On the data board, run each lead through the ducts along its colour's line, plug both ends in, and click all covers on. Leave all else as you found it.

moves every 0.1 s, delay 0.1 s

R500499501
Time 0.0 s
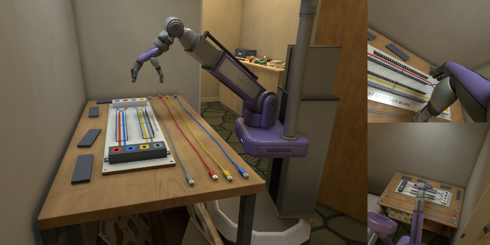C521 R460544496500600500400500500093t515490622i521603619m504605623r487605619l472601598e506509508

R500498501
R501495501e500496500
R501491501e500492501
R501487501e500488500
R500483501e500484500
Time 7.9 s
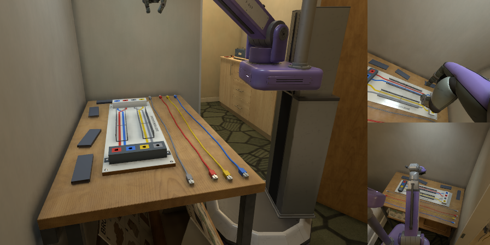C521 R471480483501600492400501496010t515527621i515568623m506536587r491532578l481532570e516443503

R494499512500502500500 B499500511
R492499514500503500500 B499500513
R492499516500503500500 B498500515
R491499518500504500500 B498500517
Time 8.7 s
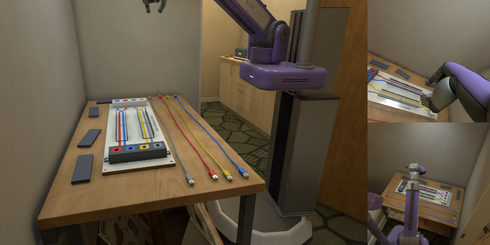C521 R471480483502600491400501496010t515527622i515568623m506536587r491532578l481532570e516443503

R488499524500505500500 B498500523
R488499524500505501500 B498500524
R488500525500505501500 B498500525
R487500526500505500500 B497501525
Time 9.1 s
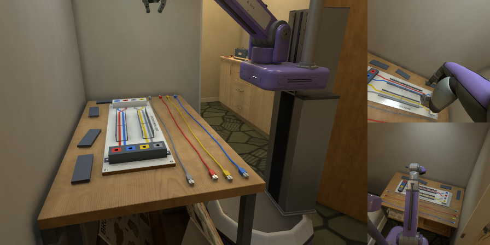C521 R471480483501600491400501496010t515527622i515568623m506536587r491532578l481532570e516443503

R487499526501505500500 B497501525
R488499526501505500500 B497500525
R487499526500505500500 B498500525
R487500526500505500500 B498500525
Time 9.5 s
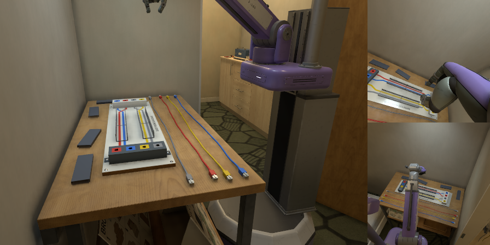C521 R471480483501600491400501496010t515527622i515568623m506536587r491532578l481532570e517443502

R487499524500505500500 B498500524
R488499523500505500500 B497500523
R489499523500505501500 B497500522
R490500521501504501500 B498500521
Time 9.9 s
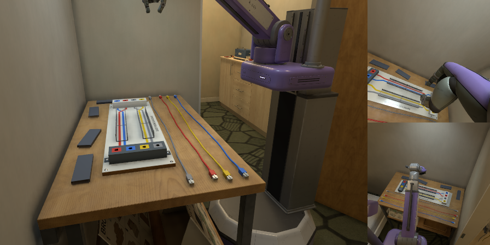C521 R471480483502600491400502496010t515527622i515568623m506536587r491532578l481532570e516443502

R490500520501504500500 B498500520
R489499519500504500500 B498501518
R491499518500504500500 B498501517
R492499516500503500500 B499500516
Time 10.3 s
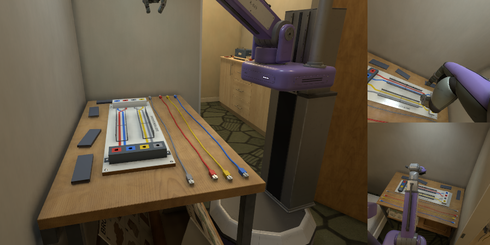C521 R471480483502600491400501496010t515527622i515568623m506536587r491532578l481532570e517443502

R493500514500503500500 B499500514
R494499512 B499500512
R495499510500502501500 B499500509
R496499508 B499500508
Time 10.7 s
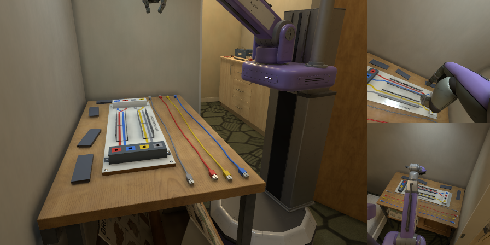C521 R471480483502600491400501496010t515527622i515568623m506536587r491532578l481532570e517443502

R497500507500501500500 B499500506
hold
R500499503500501500500
hold
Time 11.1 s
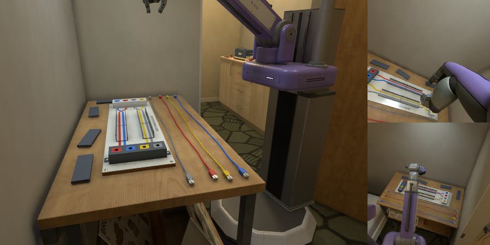C521 R471480483501600491400501496010t515527622i515568623m506536587r491532578l481532570e517443502

R500499501
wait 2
R501500500
R503504496499500500500
R506510489498499500500
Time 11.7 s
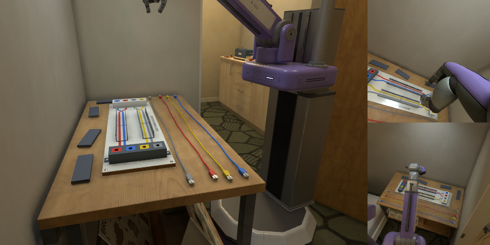C521 R471480483501600491400501496010t515527622i515568623m506536587r491532578l481532570e517443502

R511519480497498500500
R515526472496498499500
R519531467495498499500
R520533465494497499500
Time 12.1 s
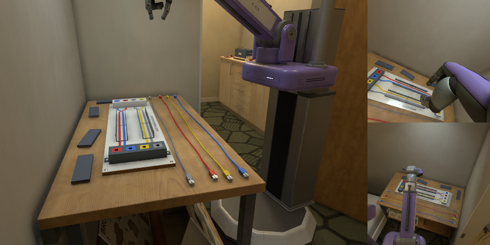C521 R475487475502599488400501494010t515527622i515568623m506536587r491532578l481532570e521450497

R519533463494497499500
R516532462494497499500
R514532459494497500500
R513532459494498500500
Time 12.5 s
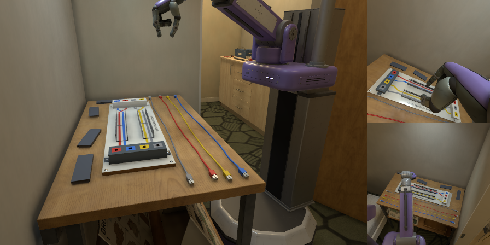C521 R483501459504598480400502490010t515527622i515568623m506536587r491532578l481532570e527462489

R513531460494498499500
R515531460494497499500
R517531461494497499500
R520531461493497499500
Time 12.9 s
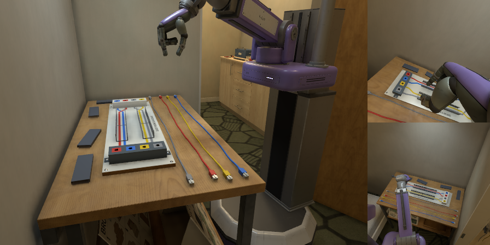C521 R489514441505596473401502487010t515527622i515568623m506536587r491532578l481532570e531474479

R522531462493497499500
R523531464494497500500
R525531465494498500500
R527531467494498499500
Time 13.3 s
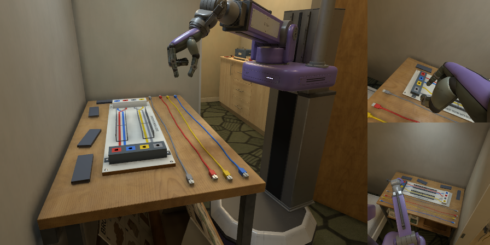C521 R498528424507593465402501483010t515527622i515568623m506536587r491532578l481532570e537486469

R530531468494497499500
R530531470494497499500
R532532472494497499500
R532534475494497499500
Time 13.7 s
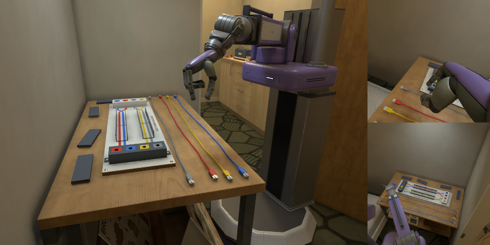C521 R510541410510590458402501479010t515527622i515568623m506536587r491532578l481532570e545498461

R533537479495498499500
R532539484496499499500
R530543490498499500500
R527545494499499500500
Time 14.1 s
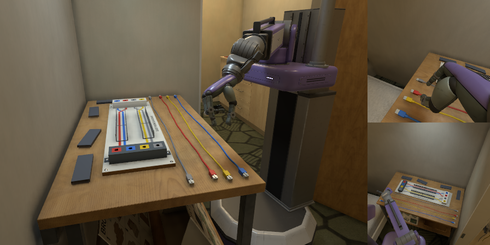C521 R524557400512587452403500476010t515527622i515568623m506536587r491532578l481532570e555512456

R521540495
R516534495
R509523495
R504513495
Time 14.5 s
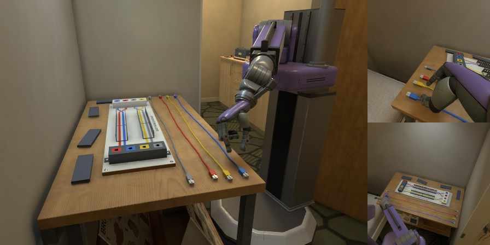C521 R533574397512587451403500476010t515527622i515568623m506536587r491532578l481532570e562526454

hold
hold
hold
hold
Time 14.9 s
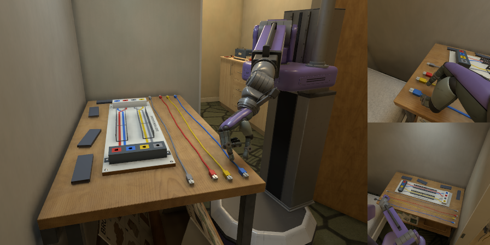C521 R534578396512587452403500476010t515527622i515568623m506536587r491532578l481532570e563529453

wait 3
R502504496
R504509491
R504512489499500500500
R503513490
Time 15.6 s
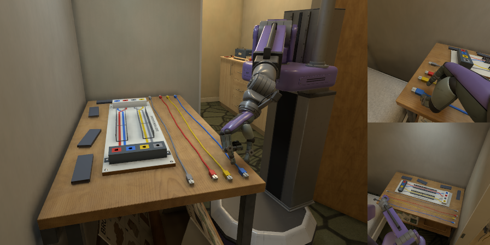C521 R535580393512587452403500476010t515527622i515568623m506536587r491532578l481532570e563531451

R502511493
R502508496
R501504498
R500501500
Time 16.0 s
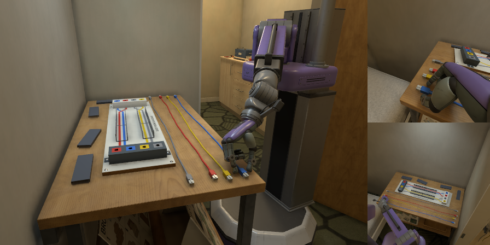C521 R536585390512586451403500476010t515527621i515568623m506536587r491532578l481532570e564535448

hold
hold
Rt500500501
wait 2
Rt500503500
Rt500505500i500498500
R500499500t500506500
Rt499505500
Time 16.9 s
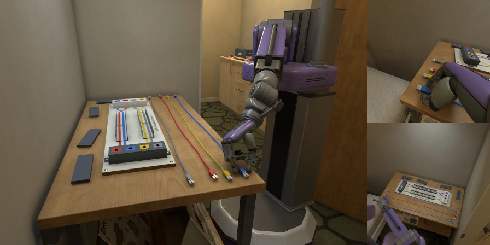C521 R536585390512586451403500476007t516530622i515567623m506536587r491532578l481532570e564535447

Rt499505500i500498500
Rt499504500i500498500
Rt499504500i500498500
Rt500505500i501496500
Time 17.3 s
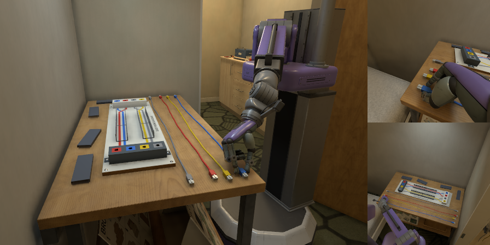C521 R536585390512586451403500476000t515535622i515565623m506536587r491532578l481532570e564535447

Rt500505499i501495499
Rt500501499i500499500
Rt500506497i500495499m500500499r500499499l501500500
Rt501511495i501489498m500498496r500499496l502499497
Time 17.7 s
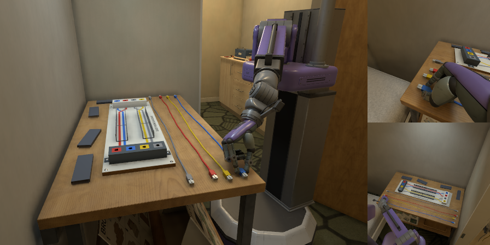C521 R536585390512586451403500476000t515537622i516564622m506536587r491532578l481532570e564535447

Rt500508497i501491498l502499496
Rt500506498i501493499m500498496r500499496
Ri501495499m501498496r500499496l502499496
Rt501507498m501498496r500499496l501499496
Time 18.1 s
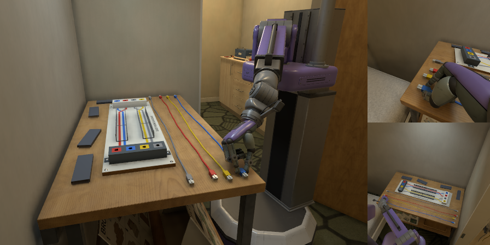C521 R536585390512586451403500476000t515537622i516562622m506534583r492530575l483531566e564535447

Rm500499496r500499496
Rm500499496r500499496l501500498
Rm500499496r500499496l501501498
hold
Rm500500497r500500496
hold
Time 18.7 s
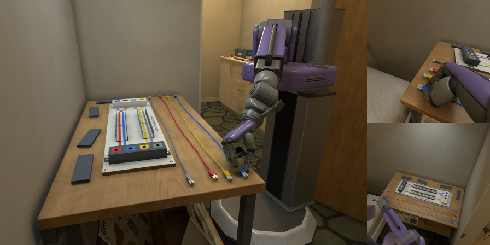C521 R536585390512586451403500476000t515537622i516562622m507532576r492529569l483531560e564535447

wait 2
R500498501501500497500
R500496500502500494500
R499493499502500490500
R499492498503500487500
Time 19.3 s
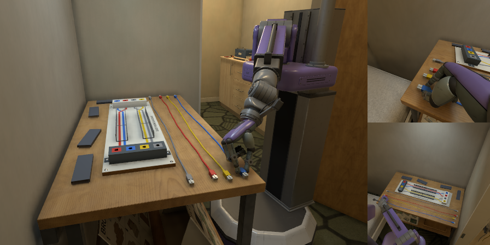C521 R536584390515587452403504476000t515537622i516562622m507533575r492529568l483531560e563534447

R499491498504500484500
R499493498504500483500
R500495498504500483500t502509497i501493499m500500498r500500497l501500500
R499497498504500482500t501507498i500495499l500500499
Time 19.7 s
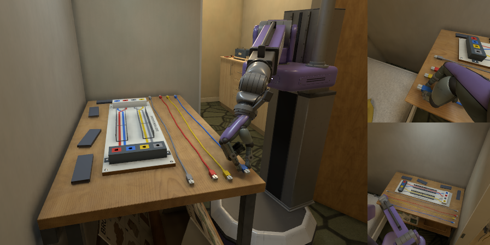C521 R536581389533584456406525477000t515537622i516562622m507533575r492529568l483531560e555528443

R499498498505499482500
R498498499505499482500t501508497i500494499r500500497
R499498498504500482500l501500501
R499499499504500482500t502509496i501493498m500500499l501500500
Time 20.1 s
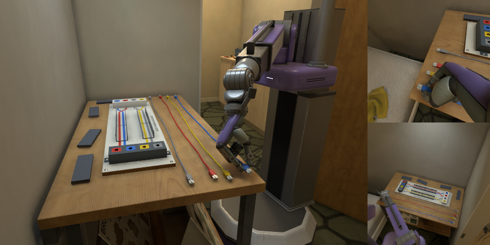C521 R537580388554575462416550479000t515537622i516562622m507533573r492529566l483531559e545525439

R499499499504500482500t501508497i501494499m500500498r500500497
R499499499505500483500t501508497i501492498
R499500498505500482500t501506498i501493499m500500499r499500498
R499500499504499482500t501505499
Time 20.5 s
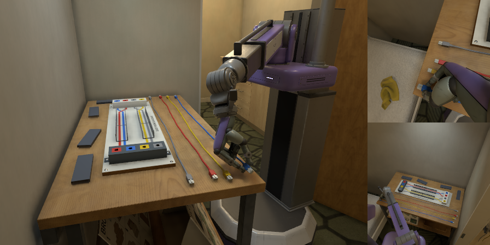C521 R537580387571561466431571483000t516538621i516563622m507533572r492529565l483531558e534526434

R499499499504499482500t501506498m500500501
R500499499504500482500t501508497i501492498
R500500499504500482500t501508497i500495499m500500499
R500500499504499483500t501507498m500500499
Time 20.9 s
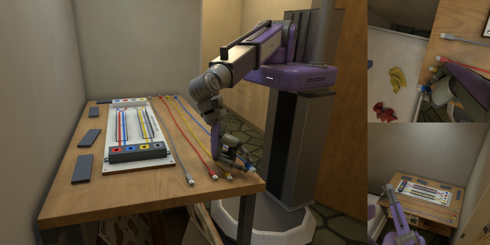C521 R538579387585543469452587488000t515537622i516562622m507533572r492529565l483531558e523529430

R499500499504500485500t501506498m500500501l501500502
R500500500504500487500r500501499
R501500501502500491500i501494499r500501500
R500499501501500495500
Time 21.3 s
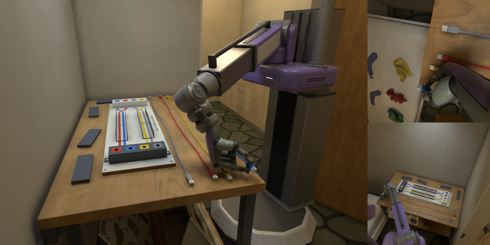C521 R538579386593525471472596493000t515538622i516563622m507533573r492529565l483531558e515535426

Rm500500501
hold
hold
R497497501499499502500t501505498i500495499l500500501
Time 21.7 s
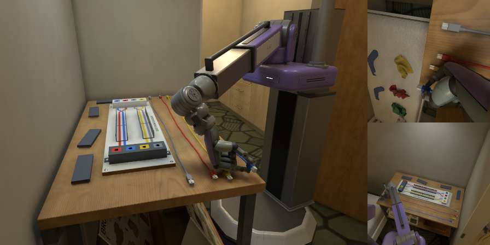C521 R538579386594521472477597494000t515537622i516562622m507533574r492530566l483530559e513536425

R494496502499500504500t500502499i500498499r500500499
R492494504498500506500t500499500i500501500r500500499l501500500
R492494505498500508500r500499500l501500500
R494494504497500511500i500501500r499500500
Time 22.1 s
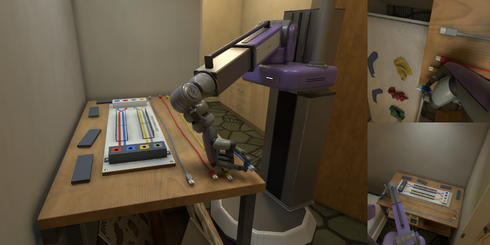C521 R536578386593525471472596492000t515536622i516563622m507533574r492530566l483530559e513534426

R497494504496500515500t500499500i500501500r499500500
R499495504496500517500t500498500i499503500r500501500
R501496504496500518500t500492500i499507501m500500503r500500502l500500502
R502496503495500519500t500492500m500502505r500501504l500501506
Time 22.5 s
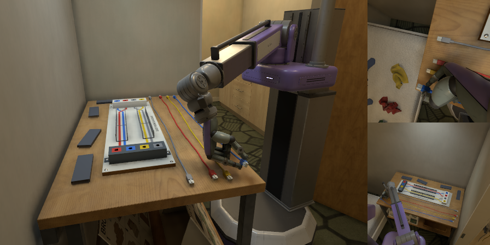C521 R534577388586541470454588488000t515535622i516564623m507533574r492529567l483530559e518528430

R502496504495500519500i500503500m500502506r499502505l500500504
R501496504495501519500m500502506r499502505l500502508
R502497504495501519500i500498500m500501503r499501503
R502498504495500519500m500501503r500500503l500501505
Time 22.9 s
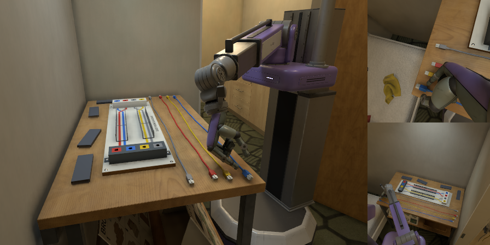C521 R533576389573560467432572483009t515528622i515569623m507535580r492531572l482531564e530523435

R503499505495500519500m499501503r500500502l500501504
R503499505495500519500m499501505
R504499505495501519500r500500502
R504500505495501519500
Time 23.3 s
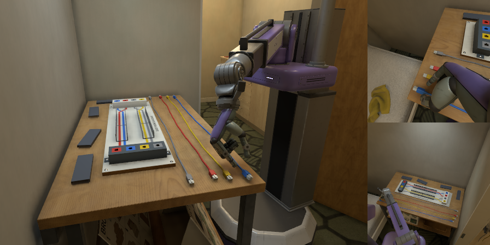C521 R534577390554575462416549478010t515527622i515568623m506536584r491532576l482532569e542522440

R504502506495500519500
R504503506495500519500
R504503506495501518500
R504503506496501517500
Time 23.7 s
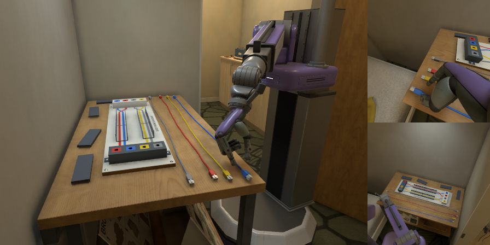C521 R534578392532584456406523476010t515527622i515568623m506536586r491532578l482532570e554525446

R504502505496500514500
R503501503497500510500
R502500502498500506500
hold
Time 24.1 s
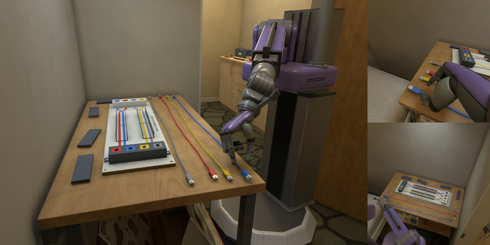C521 R535579393514586452403502475010t515527622i515568623m506536586r491532578l482532570e563530450

hold
hold
hold
hold
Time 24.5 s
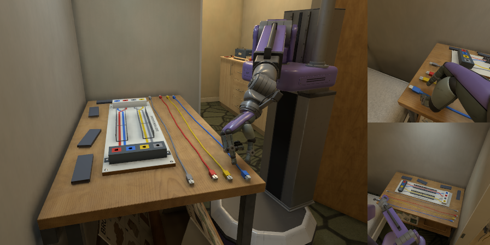C521 R535579393512586451403500476010t515527622i515568623m506536586r491532578l482532570e564530450

hold
hold
R501502495500502500500
R502505489500504500500
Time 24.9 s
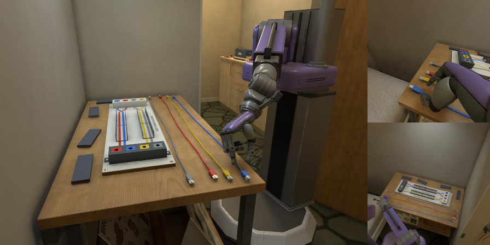C521 R535579393512586451403500476010t515527622i515568623m506536586r491532578l482532570e564530450

R503508486500505500500
R502510488500504500500
R501509492
R501507495
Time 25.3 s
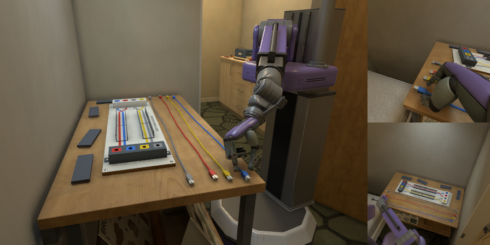C521 R536582388510586451402500481010t515527622i515568623m506536586r491532578l482532570e566533444

R501504498
hold
hold
hold
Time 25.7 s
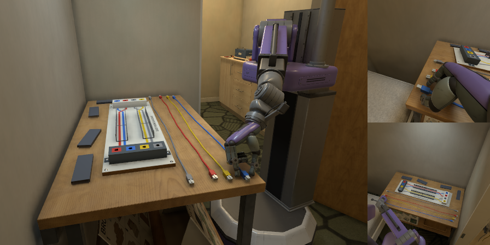C521 R537585387509586451402500482009t515528622i515568623m506536586r491532578l482532570e566535443

Rt500503500i501495499
Rt500505500i501494499
hold
Rt500504500i500501500
Rt499504500
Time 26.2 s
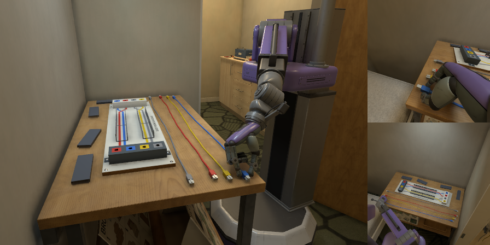C521 R537585387509586451402500482003t516532622i516563622m506536586r491532578l482532570e566535442

Rt499504500
Rt499504500i499506501
Rt499504500i499506501
Rt499505500
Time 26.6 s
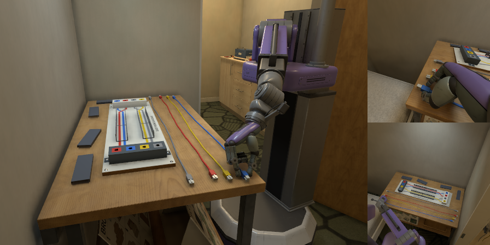C521 R537585387509586451402500482001t516535622i515567623m506536587r491532578l482532570e566535443

hold
Rt499505500
Rt499505500
hold
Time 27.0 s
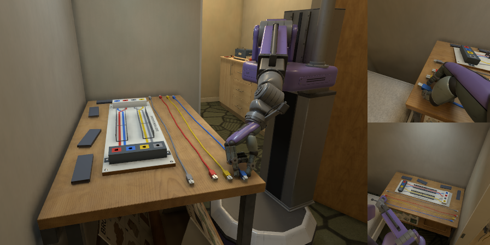C521 R537585387509586451402500482000t516539623i515571623m506536587r491532578l482532570e566535443

Rt499502498i500494499
Rt500505497i501491499m501499497r500499497l501500498
Rm501498496r500499496l501499497
Rt500507497i501492499m500498496r500499496l501499496
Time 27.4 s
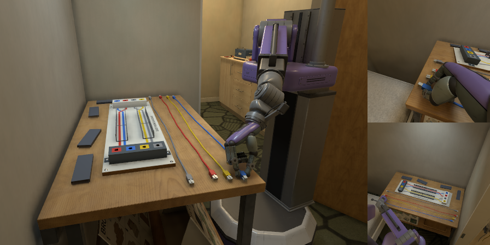C521 R536585387509586451402500482000t516541622i515566623m506536586r491531577l482532569e566535443

Rt501512495i502488497m500498496r500499496l502499496
Rt501514494i502486497m500498496r500499496l502500496
Rt501514494m500498496r500499496l502500496
Rt501515494m500498496r500499496l501500496
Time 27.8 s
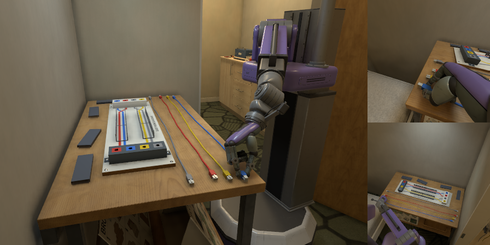C521 R536585387509586451402500482000t516541621i516564622m506535583r492530572l483531564e566535442

Ri502486497m500498496r500499496l501500496
Rm501499496r500499496l500500497
R498495502501500500500t501520490i503480494m501499496r500499496l500500497
R494489504t502522489i503479494m501499496r500500496
R489480507502499501500t502524488i504477493m500499496r500500496
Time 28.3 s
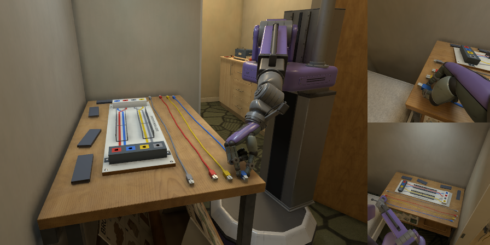C521 R536584387509587451402500482000t516541622i515564622m507534580r492529568l483531559e566535442

R484470511502499501500m500499496l501500499
R479462514503499501500t502524488i504476492m500499496r500500497
R476456515504499501500i503475492m500499496
R475454515504498501500t503525487i504473491m500499496
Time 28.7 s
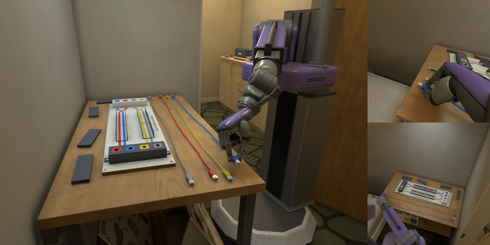C521 R530573391509588454402500480000t516542621i516564623m507534577r492529565l483531557e561525445

R475455515503498501500m500499496
R474455516503499501500m500499496
R475455515504499501500m500499496
R475454515504499501500
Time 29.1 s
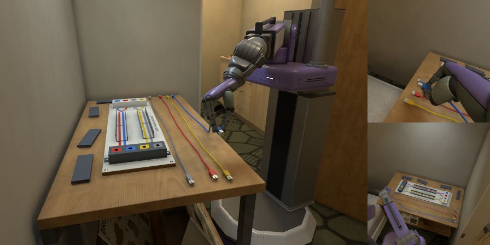C521 R520555397509591459402500478000t516542621i515564622m507533573r492529564l483531556e552509449

R475455515504499501500
R477459514503499501500
R480464512503499501500
R485472510502499501500
